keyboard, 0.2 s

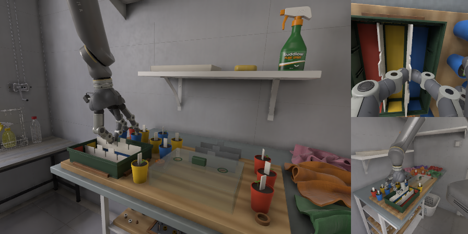R -220 198 608, 10 99 9, 45 -13 88, 0, tips 0 -12 175, 30 99 175, 0 9 177, -30 99 175. Base. Camera 294, 1 19 98, 100 -3 0

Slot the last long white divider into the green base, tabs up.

> d1 f10
